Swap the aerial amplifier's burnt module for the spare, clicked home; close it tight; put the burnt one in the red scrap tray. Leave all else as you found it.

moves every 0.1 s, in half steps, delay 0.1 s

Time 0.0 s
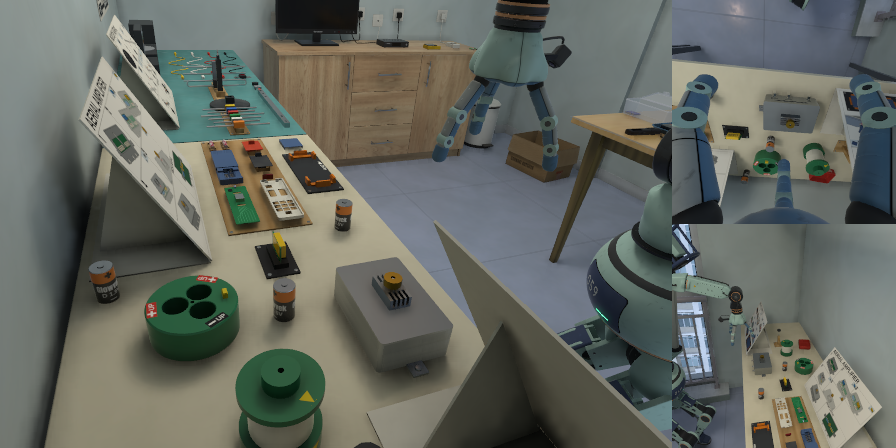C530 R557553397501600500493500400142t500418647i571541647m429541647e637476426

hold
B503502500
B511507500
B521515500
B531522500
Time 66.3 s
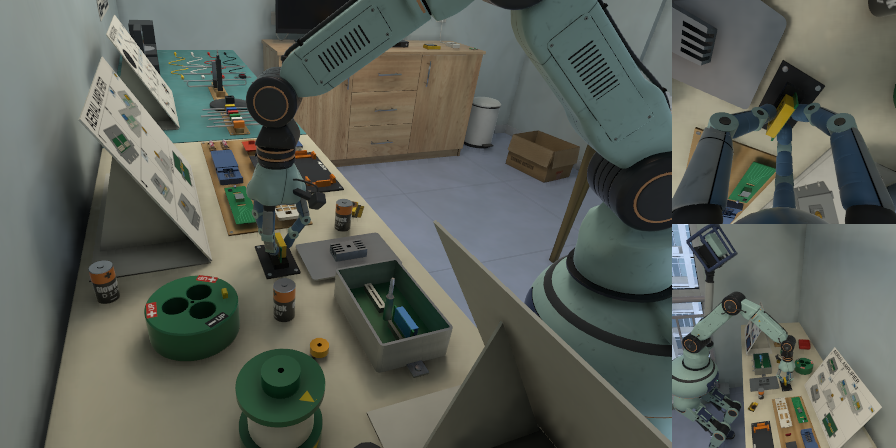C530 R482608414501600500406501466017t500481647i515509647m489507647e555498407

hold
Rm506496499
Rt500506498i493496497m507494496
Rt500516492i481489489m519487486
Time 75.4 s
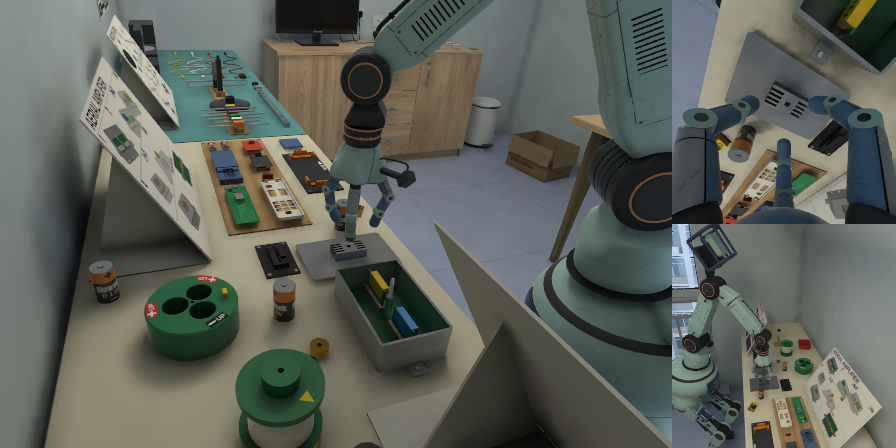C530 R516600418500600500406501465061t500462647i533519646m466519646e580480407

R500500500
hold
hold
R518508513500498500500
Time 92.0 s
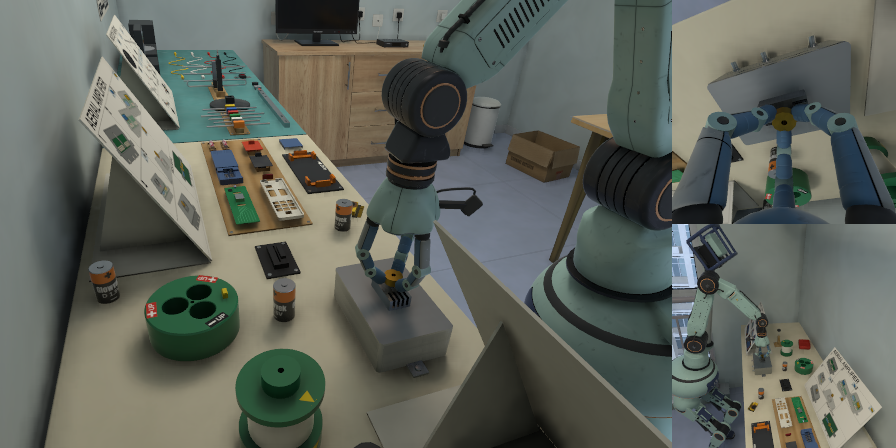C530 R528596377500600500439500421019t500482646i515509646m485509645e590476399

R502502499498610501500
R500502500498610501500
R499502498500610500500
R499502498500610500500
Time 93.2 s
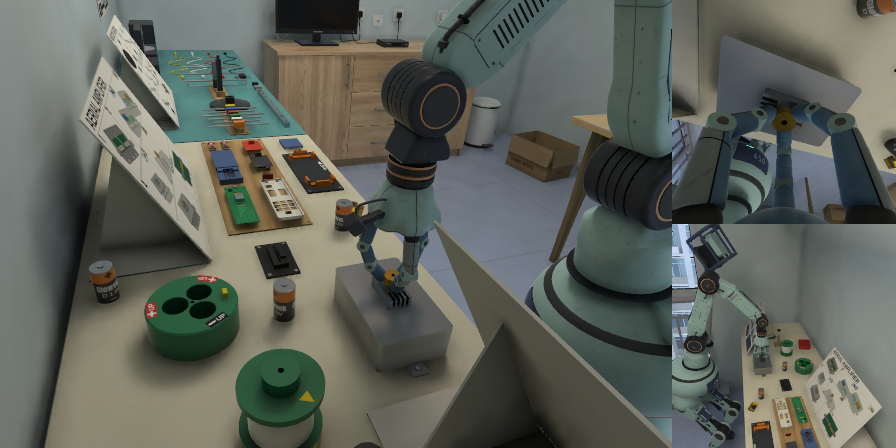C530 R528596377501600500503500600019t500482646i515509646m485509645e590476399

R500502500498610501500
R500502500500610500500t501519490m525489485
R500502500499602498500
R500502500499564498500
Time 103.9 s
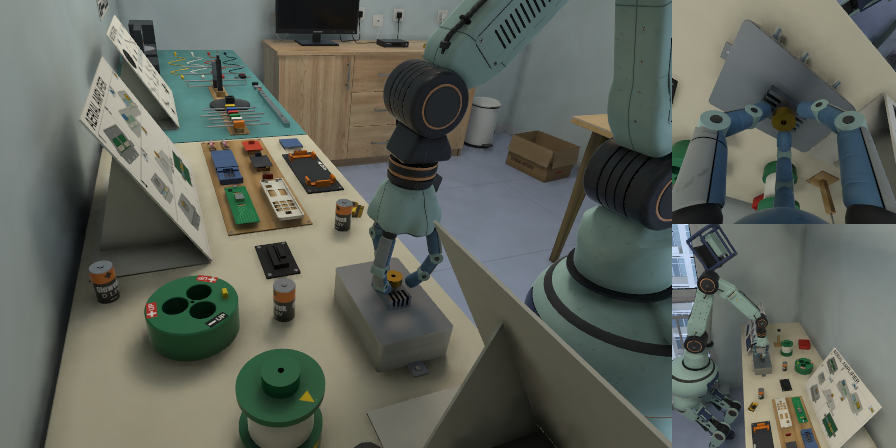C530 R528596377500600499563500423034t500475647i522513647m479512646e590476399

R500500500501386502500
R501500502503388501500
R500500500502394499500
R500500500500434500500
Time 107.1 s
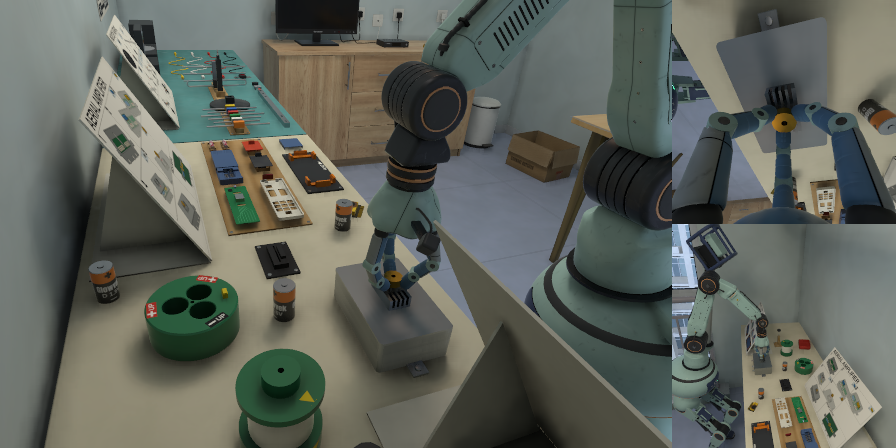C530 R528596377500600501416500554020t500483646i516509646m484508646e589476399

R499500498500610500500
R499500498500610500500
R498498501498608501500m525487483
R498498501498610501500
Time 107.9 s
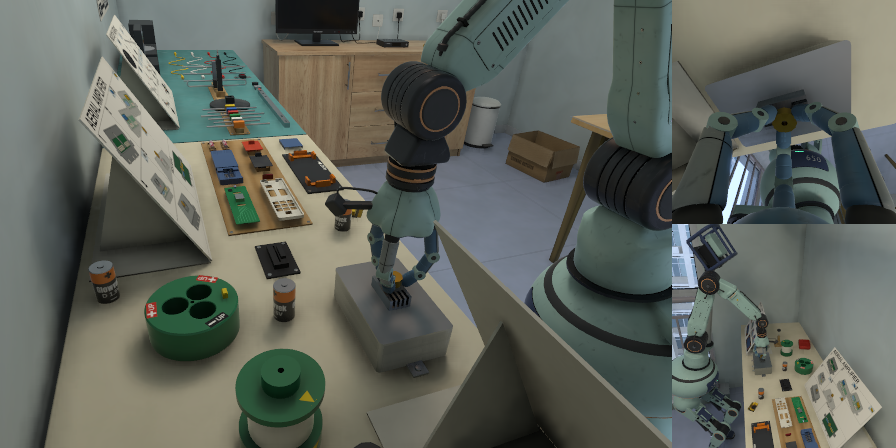C530 R528596377501600500562500579019t500483646i516509646m484508646e589476399

R498500501498564501500
R500498500500522500500
hold
R498500501500500500500t500517491i477487486m522489487
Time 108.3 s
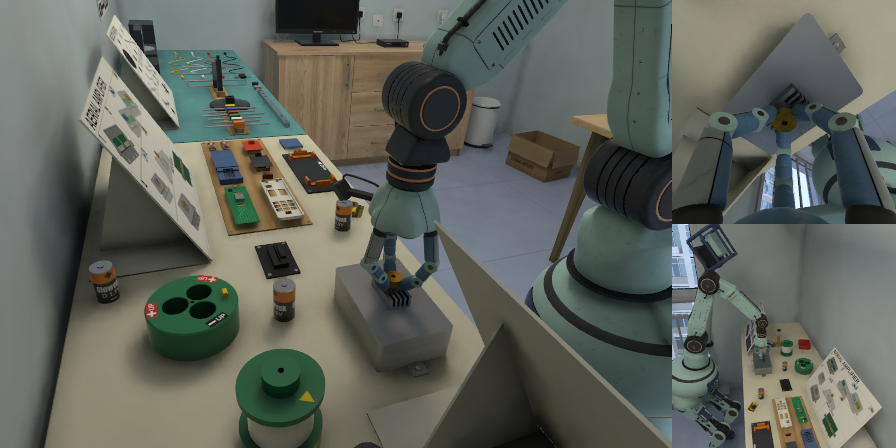C530 R528597377500600500582500558020t500483646i516509646m485509646e589476399

Rt500511495i485492492m514493493
R499498503500498500500t500504499i495497498m505497498
R499498503500494500500t500499500i501500500m499500500
R500500500500492500500t500497500i503501500m498501500
R500500500500482500500t500496499i504502499m497502499
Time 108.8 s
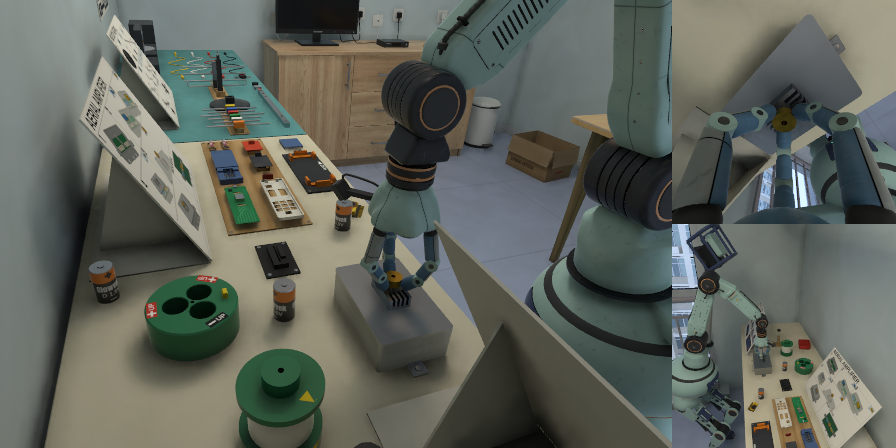C530 R528596377500600500579500561024t500481646i518510647m482510646e589476399

R500500500500444500500
R500500500500406500500i502501500
R501500502500390500500t500499500m499501500
R501500502500386500500t500498501i501501501m499501501
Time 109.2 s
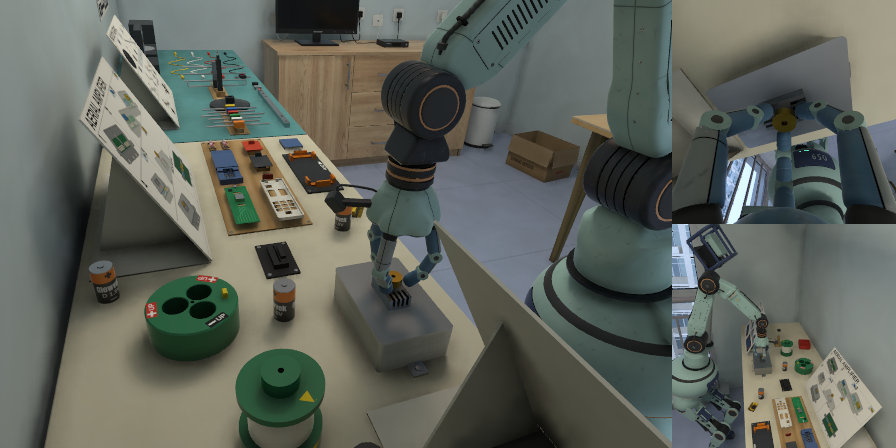C530 R528596377501600500531500595030t500478646i521511646m480511645e589476399

R500500500501384502500m499501501
R500500500503386501500
R500500500502388499500m499500500
R500500500500386500500m499500500
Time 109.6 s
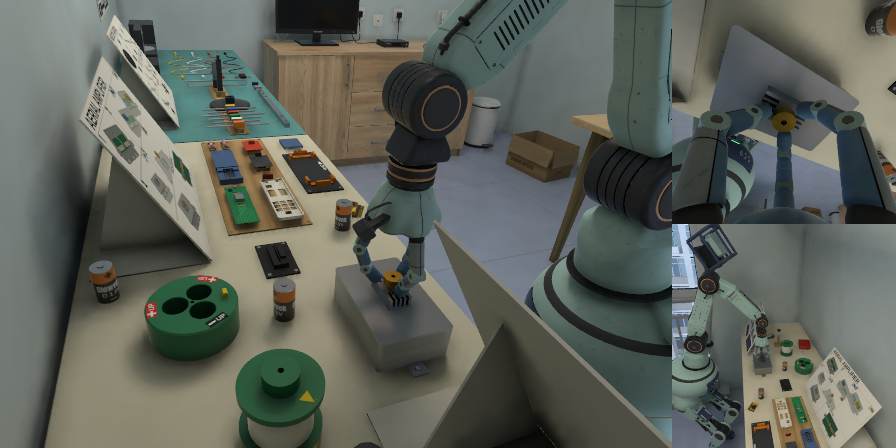C530 R528596377500600501446500584032t500476647i521512647m479512646e589476399

R500500500500386500500
R500500500500386500500
R500500500500384500500
R500500500500386500500
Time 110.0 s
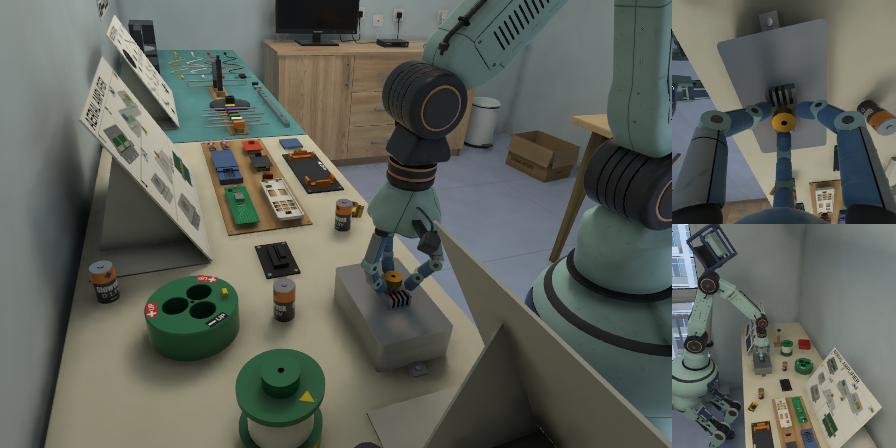C530 R528596377500600500401500513033t500476647i521512647m479512646e590476399

R500500500503388501500
R500500500503386501500
R500500500500386500500
R500500500500384500500
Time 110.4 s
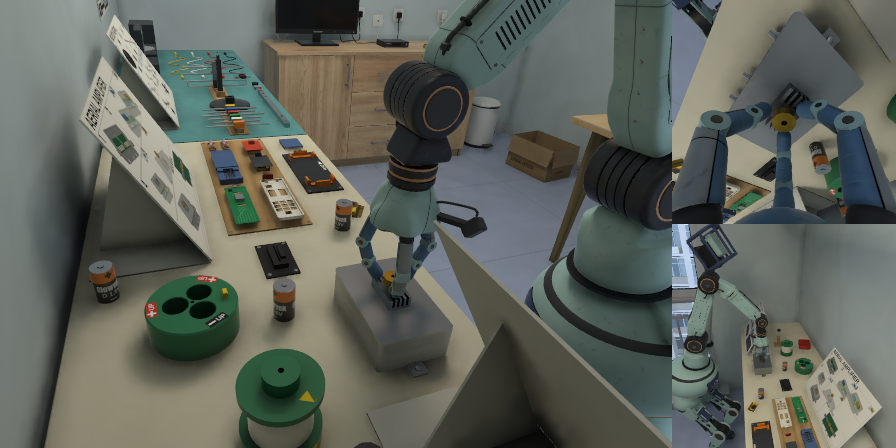C530 R528596377499600500426500433033t500476647i521512647m479512646e590476399

R500500500500386500500
R500500500502386499500
R500500500503388501500
R500500500501386502500
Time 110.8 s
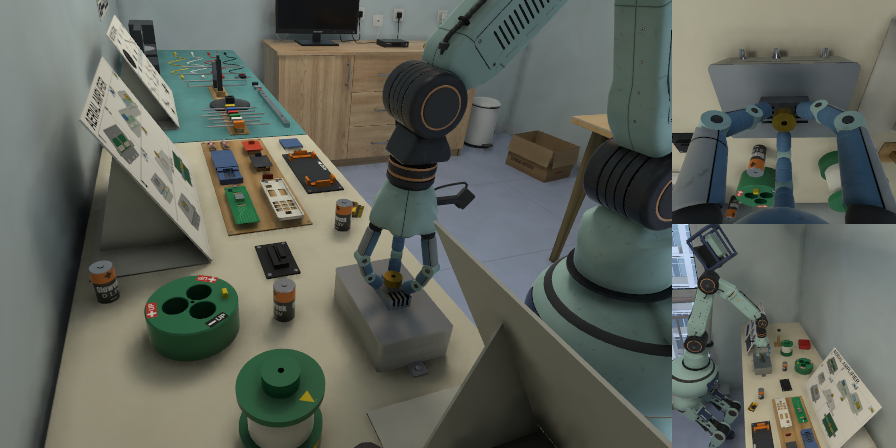C530 R528596377500600500503500400033t500476647i521512647m479512646e590476399

R500500500500384500500
R500500500500386500500
R500500500500386500500
R500500500501386502500
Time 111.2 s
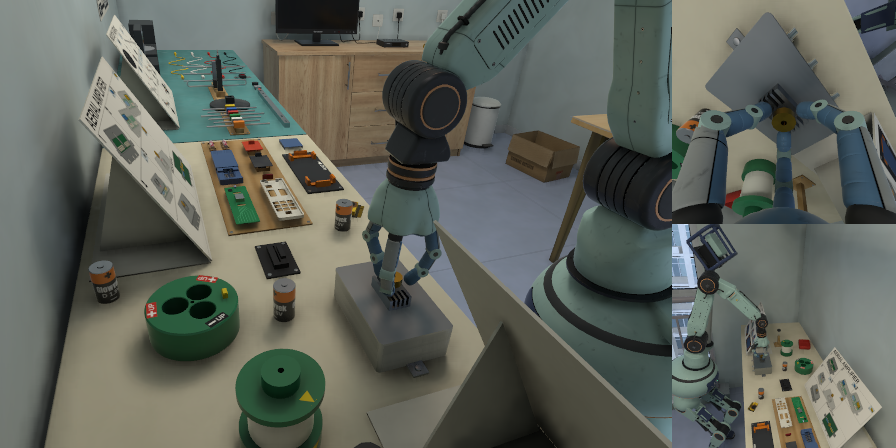C530 R528596377500600499571499430033t500476647i521512647m479512646e590476399

R500500500501386502500
R500500500502394499500
R500500500502434499500
R500500500500478500500
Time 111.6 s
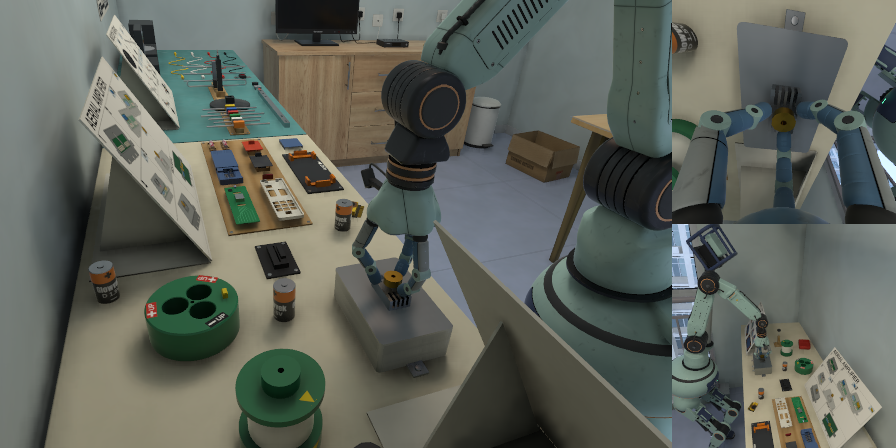C530 R528596377501600500600499505033t500476647i521512647m479512646e589476399

hold
hold
R500500500500504500500t500505500i495497500m504498500
R500500500500506500500
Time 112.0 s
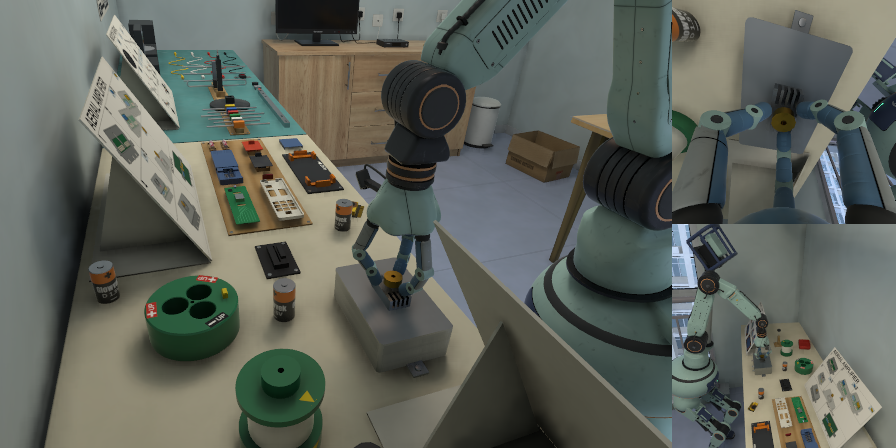C530 R528596377501600500600500506032t500477647i521512647m479512646e589476399

R500500500500506500500t500505500
R500500500500512500500t500505500i495497500m504498500
R500500500500532500500t500500499i499500500
R500500500500556500500t500500499m501499500
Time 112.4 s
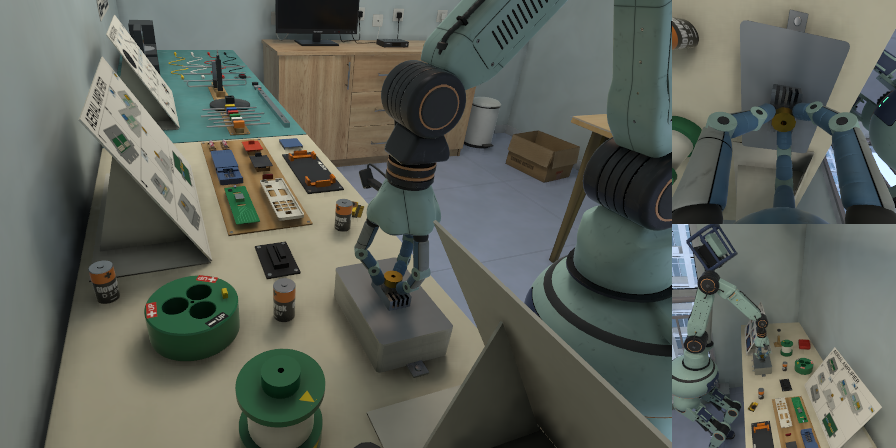C530 R528596377500600500600500492023t500481647i517509648m483511647e589476399

R500500500500582500500t500509496i488494494m509494495
R500500500500600500500t500517493i480489489m517488490
R500500500498608501500t500523488i473484481m525484483
R500500500498610501500
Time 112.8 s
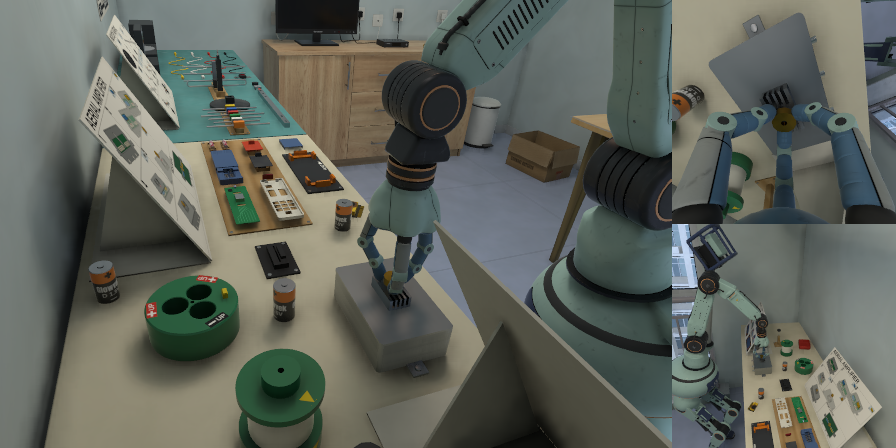C530 R528596377500600500570500429020t500482646i515509647m484509646e590476399

R500500500499608498500t500521489m524486484
R500500500499608498500
R500500500500610500500
R500500500500610500500
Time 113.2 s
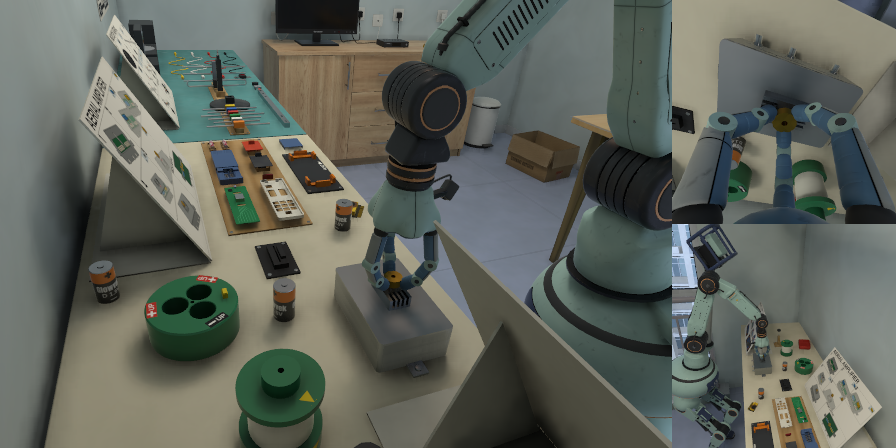C530 R528596377500600500495500400020t500483646i515509646m485509646e590476399

R500500500498610501500
R500500500498610501500
R500500500499610498500
R499500498499610498500
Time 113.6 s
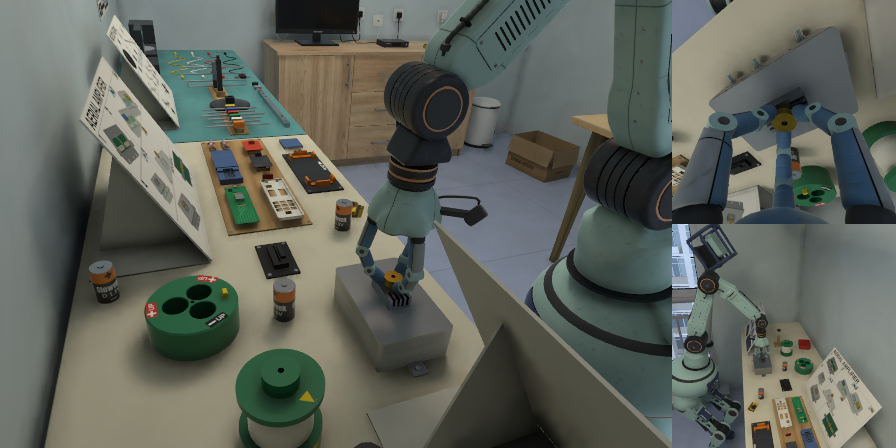C530 R528597377500600500422500437019t500483646i515509646m485509646e589476399

R499500498500610500500
R500500500498610501500
R500500500498610501500
R500500500500610500500
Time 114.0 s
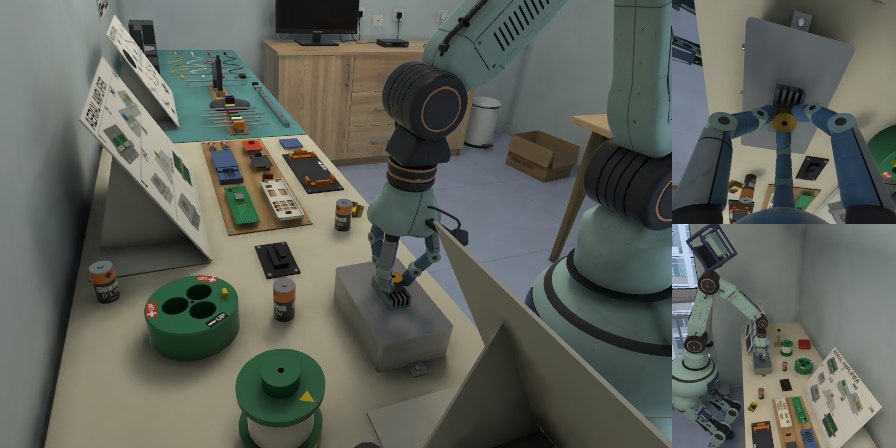C530 R528597377500600500401500515019t500483646i515509646m485509646e589476399

R500500500500610500500
R500500500500608500500i475483482m524487484
R498500501498610501500
R498500501498610501500
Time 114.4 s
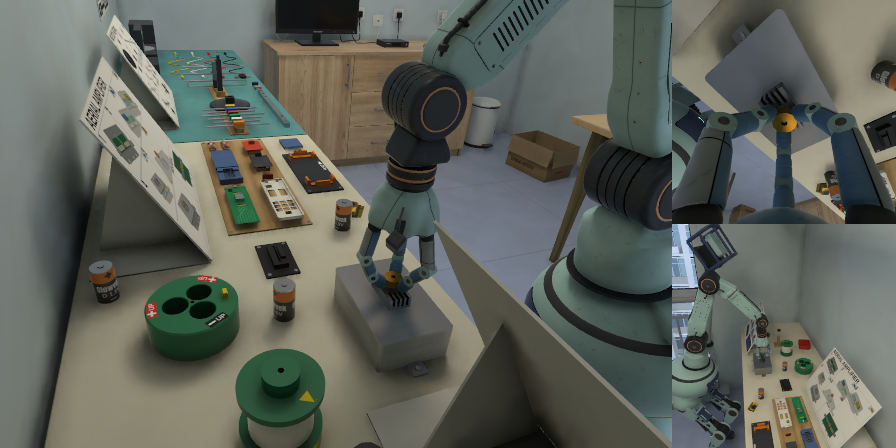C530 R528597377500600500445500584019t500482646i515509646m485509646e589476399

R500500500500610500500
R498500501500610500500
R498500501500608500500
R500500500500610500500
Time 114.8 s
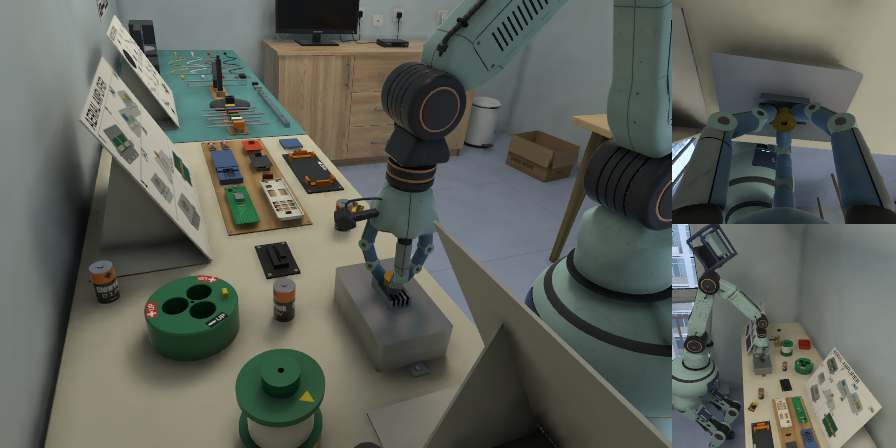C530 R528597377500600500525500597019t500482646i516508646m485509646e589476399

R498500501500610500500
R498500501498602501500
R500500500498564501500
R500500500500522500500
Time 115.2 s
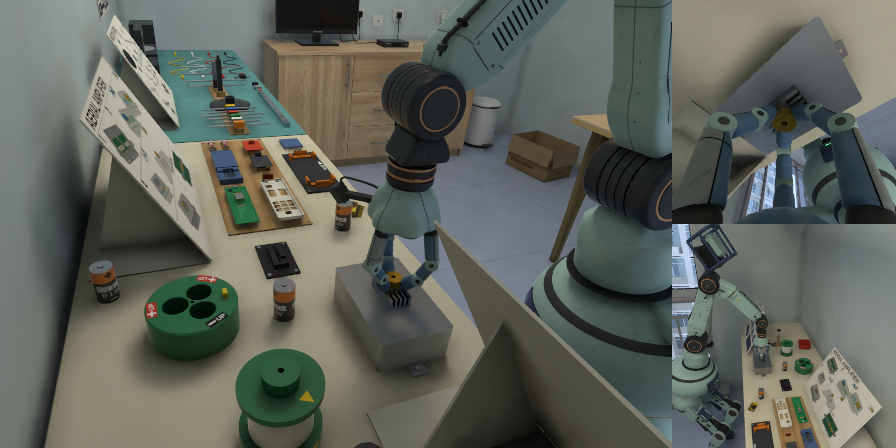C530 R528597377500600499581500559019t500482646i516509646m485509646e589476399

Rt500518491i477485485m521489487
Rt500515493i482487488m517491490
Rt500511495i486490492m513493493
R498500501500498500500t500504499i495496498m505498498
R498500501500494500500t500499500i501500500m499500500
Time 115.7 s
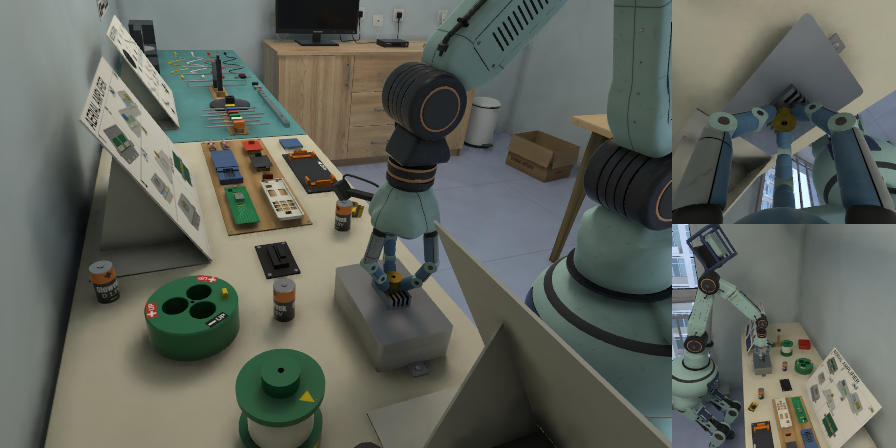C530 R528597377500600500581500558021t500482646i516509647m484509646e589476399

R500500500500490500500t500497500i502501500m498501500
R500500500500482500500t500495500i504502500m497502500
R500500500500446500500
R500500500500406500500t500498500m498502500
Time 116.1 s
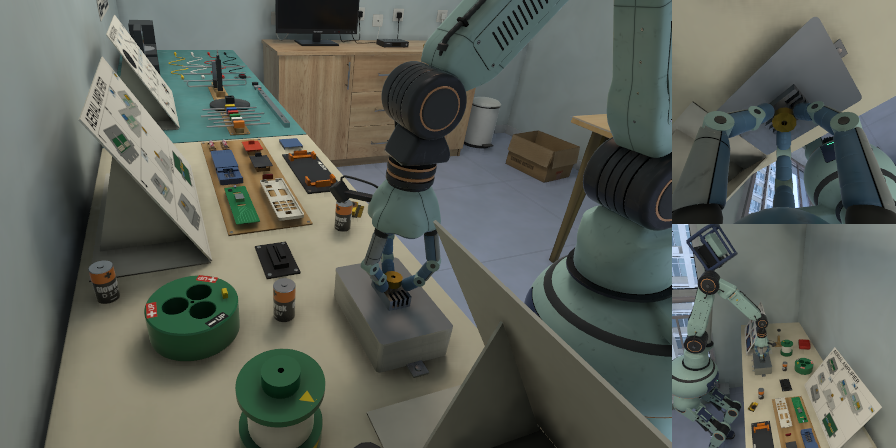C530 R528597377500600500567500575029t500477647i519511647m481511646e589476399

R500500500502390499500i502501500m499501500
R500500500502388499500t500499500m499501500
R500500500500384500500
R500500500500384500500m499500501
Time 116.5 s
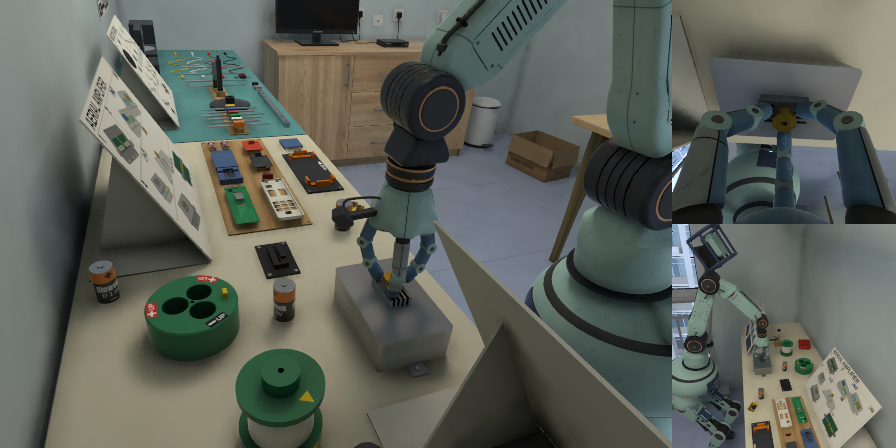C530 R528597377501600500487500599032t500476647i521512647m480512646e589476399

R500500500500386500500
R500500500500386500500m499500500
R500500500500388500500
R500500500501384502500
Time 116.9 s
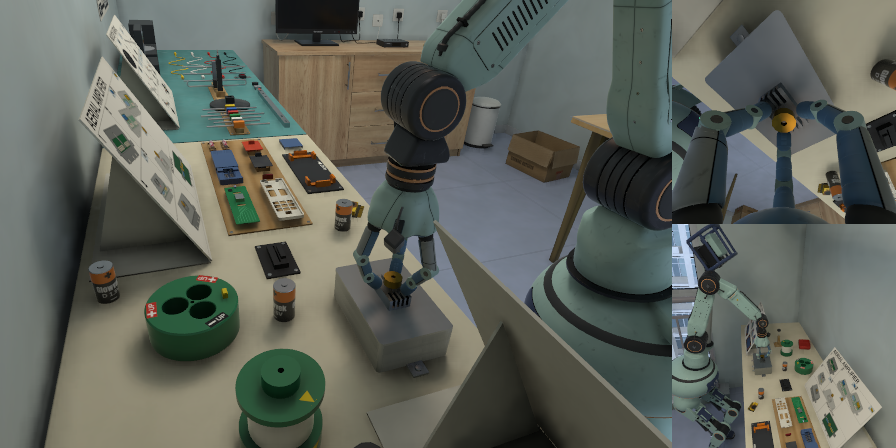C530 R528597377500600500416500554033t500476647i521512647m479512646e589476399

R500500500501386502500
R500500500502384499500
R500500500502384499500
R500500500500386500500
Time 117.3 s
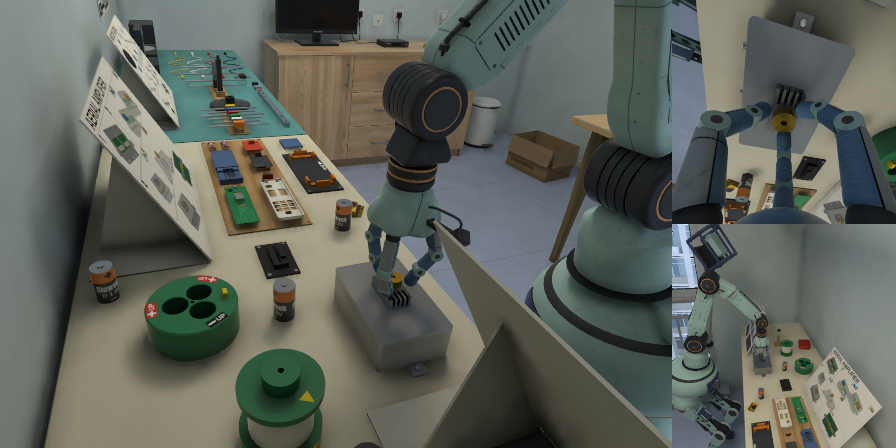C530 R528597377500600501402500481033t500476647i521512647m479512646e589476399

R500500500500386500500
R500500500500388500500
R500500500500388500500
R500500500501386502500
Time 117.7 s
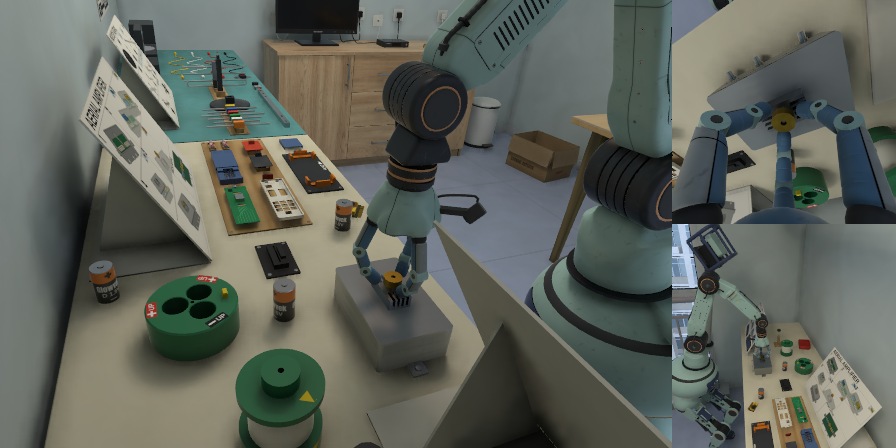C530 R528596377500600500461500408033t500476647i521512647m479512646e589476399

R500500500501386502500
R500500500503386501500
R500500500502384499500
R500500500500386500500
